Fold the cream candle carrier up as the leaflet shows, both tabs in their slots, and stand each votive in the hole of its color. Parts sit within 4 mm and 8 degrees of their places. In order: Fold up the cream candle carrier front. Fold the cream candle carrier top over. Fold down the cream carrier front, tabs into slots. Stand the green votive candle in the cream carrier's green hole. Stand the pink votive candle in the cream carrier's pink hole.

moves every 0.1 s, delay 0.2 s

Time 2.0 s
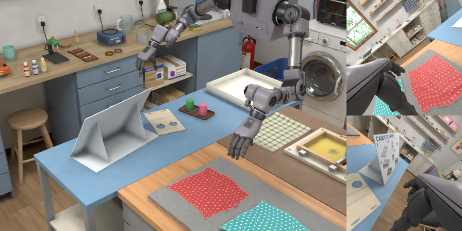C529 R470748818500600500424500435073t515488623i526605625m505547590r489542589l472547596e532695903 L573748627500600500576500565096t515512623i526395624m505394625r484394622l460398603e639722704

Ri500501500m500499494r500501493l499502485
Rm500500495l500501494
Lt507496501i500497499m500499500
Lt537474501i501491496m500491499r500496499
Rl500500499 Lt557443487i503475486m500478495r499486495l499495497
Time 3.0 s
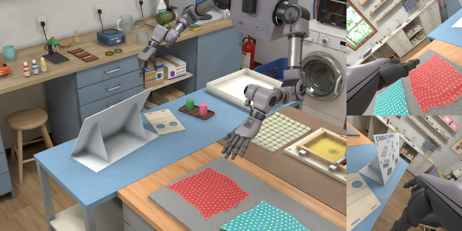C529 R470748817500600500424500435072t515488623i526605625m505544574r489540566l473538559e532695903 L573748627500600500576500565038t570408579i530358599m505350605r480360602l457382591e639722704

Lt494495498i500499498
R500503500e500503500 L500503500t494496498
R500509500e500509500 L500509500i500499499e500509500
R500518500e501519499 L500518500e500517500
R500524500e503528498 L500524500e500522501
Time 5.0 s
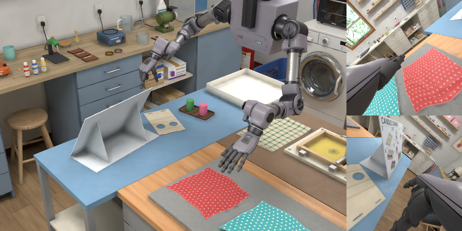C529 R474766822500600500422500437072t515488623i526605625m505544574r489540566l473538559e540712906 L570766628500600500578500562029t556396574i530356597m505347602r480355598l456381589e639740703

B457538434
B454541429
B456540431
B460536438
B467530449
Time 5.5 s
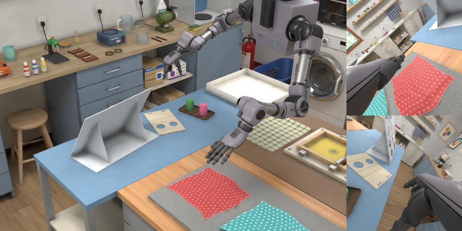C529 R512766853500600500410500457072t515488623i526605625m505544574r489540566l473538559e594712919 L561766641500600500591500543029t556396574i530356597m505347602r480355598l456381589e644740698

B476521463
B488510481
hold
hold
hold
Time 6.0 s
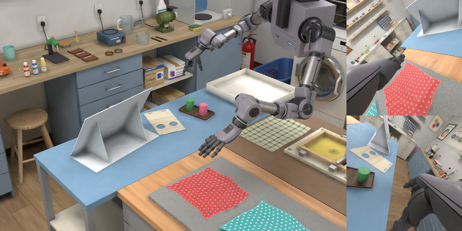C529 R533766864500600500405500468072t515488623i526605625m505544574r489540566l473538559e622712920 L557766648500600500595500532029t556396574i530356597m505347602r480355598l456381589e646740695

hold
hold
R497500501500501501500 L499501501
R485498503498504504500t500503501i500496501 L497506509500504498500
R470497506497507508500t500507501i499493501 L495513518501508497500
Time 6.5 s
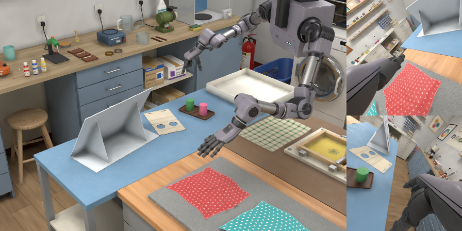C529 R532766864500600500405500468072t515488623i526605625m505544574r489540566l473538559e622713920 L556766648500600500595500532029t556396574i530356597m505347602r480355598l456381589e646740695

R453498507495512511500t500510501i499491501 L492520528501512496500
R443503505493515512500t500511500i499491500 L491523533501515495500
R441512495492516510500t500510498i499490497 L490523537501517495500
R444520483492515507500t500510493i499490493 L489522539501517495500
R454527466492512503500t500510489i499490489 L490521540501518495500
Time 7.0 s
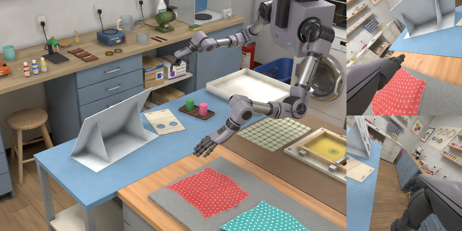C529 R507767866482598492402482489050t515502624i524590625m505544574r489540566l473538559e616736899 L553776663507600500599493510029t556396574i530356597m505347602r480355597l456381589e641743704

R464529455494508500500t500510486i499491487 L490518540501518496500
R474529447495503498500t500509494i499495497 L491517540501517497500
R481527442496501496500t501513498i499488497m500500498r500500498l500500498 L491516541502517498500
R487524440497499495500t500500498i500499497m500500501r500500499l500499500 L491514543502518499500
R492520438498497495500t500499499i500500499m500500501l500500501 L491512543502519499500
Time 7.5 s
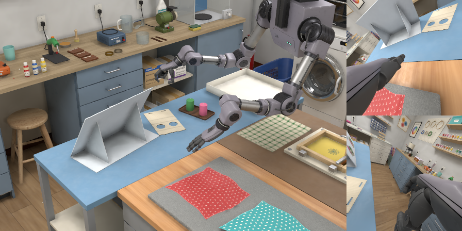C529 R489781842483597482402483503026t516519611i523575614m505544574r489540566l473538559e602749860 L548786684514599498596486478029t556396574i530356597m505347602r480355597l456381589e633744717

R497517438498496495500t499497498i500504498r500500501l500500501 L492511543502518499500
R500515437498495494500t500499499 L492509543502518500500
R503514436499493494500 L492507544502519500500
R506511437500493495500 L493506544503519501500
R511509436500492495500 L494505545503519501500
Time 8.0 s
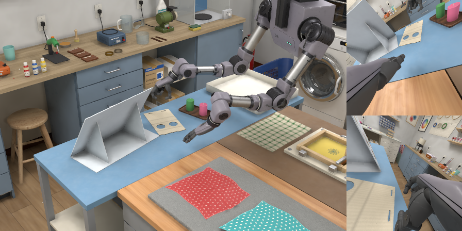C529 R488791809494597478400493496027t515518609i524576609m505544574r489540566l473537560e595746834 L544791707514599496583486446029t556396574i530356597m505347602r480355597l456381589e627744729

R514508436499491495500 L495504545503518502500
R514506443500492495500 L495502540503516502500
R513504454500493496500 L496501533502514502500
R511502465500495497500 L497500524501510502500
R508501475500496498500 L498499519501507501500
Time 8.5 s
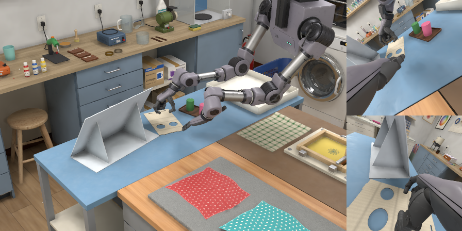C529 R495794778506597478402502482027t516517609i524576609m505544574r489540566l473537559e594740815 L541793728510599497563491423029t556396574i530356597m505347602r480355597l456381589e622742740

R504501488 L499500509501504500500
R501500496500499500500 L499500503
hold
L500500500
R500500500
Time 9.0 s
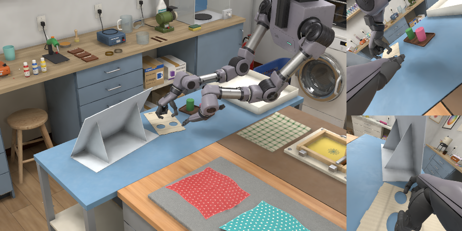C529 R497795772508597479403503478027t516517609i524576609m505544574r489540566l473537559e594738812 L540793733509600497557493418029t556396574i530356597m505347602r480355597l456381589e621741743

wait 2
R500510501
R499520501
R499522501
R499515500
R500509500
hold
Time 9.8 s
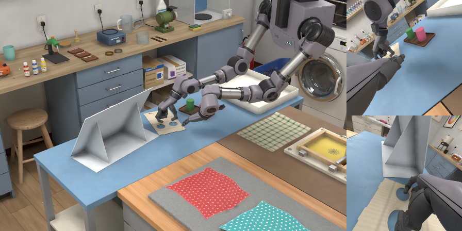C529 R497802772508597479403504478027t516517609i524576609m505544574r489540566l473537559e592737812 L540793733509600497557493418029t556396574i530356597m505347602r480355597l456381589e621741743

hold
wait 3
R500501500
R500503500
R500504500
R500504500
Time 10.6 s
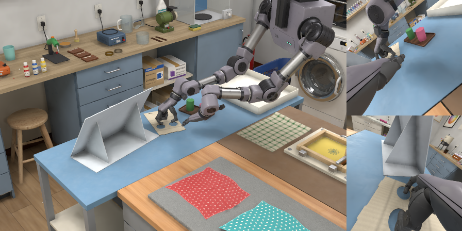C529 R497804772508597479403503478027t516517609i524576609m505544574r489540566l473537559e591737812 L540793733509600497557493418029t556396574i530356597m505347602r480355597l456381589e621741743

R500504500
R500505500
R500505500
R499505500
R500505500
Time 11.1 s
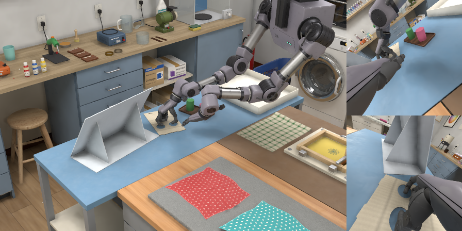C529 R497806772508597479403503478027t516517609i524576609m505544574r489540566l473537559e590736812 L540793733509600497557493418029t556396574i530356597m505347602r480355597l456381589e621741743

R500505500
R501506500
R501500500
Ri500501502
hold
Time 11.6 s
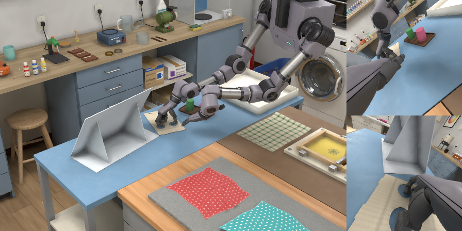C529 R497807772508597479403503478027t516517608i523575609m505544574r489540566l473537559e590736812 L540793733509600497557493418029t556396574i530356597m505347602r480355597l456381589e621741743

Ri500500501
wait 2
Rt500505500i500497500
Rt500508500i500493500
Rt500511500i499490500
Rt500510500i499489500
hold
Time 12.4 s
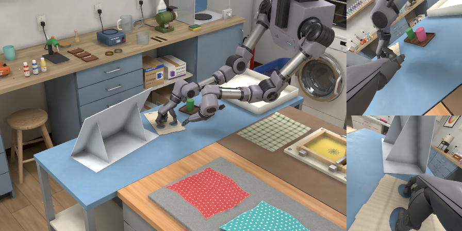C529 R497807772508597479403503478019t516523609i523570610m505544574r489540566l473537559e590736812 L540793733509600497557493418029t556396574i530356597m505347602r480355597l456381589e621741743

Rt500504500i500495500
Rt500494499i500498499m500500499
Rt500497498i500496497m500500497r500500498l500500498
Rr500500497
Rt500503499i499495498m500500497r500500497l500500497
